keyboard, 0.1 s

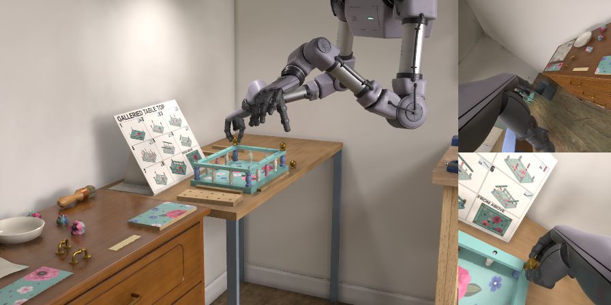R 18 492 2325, 0 100 1, -81 -1 59, 18, tips 15 29 124, 22 62 125, 5 62 125, -12 43 56, -28 40 50. L 107 289 1540, -4 93 -35, 77 26 59, 96, tips 15 12 123, 26 -105 124, 5 -106 125, -16 -106 122, -40 -102 103. Base. Camera 604, 0 23 97, 100 1 0

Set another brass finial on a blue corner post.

R> e10 x15
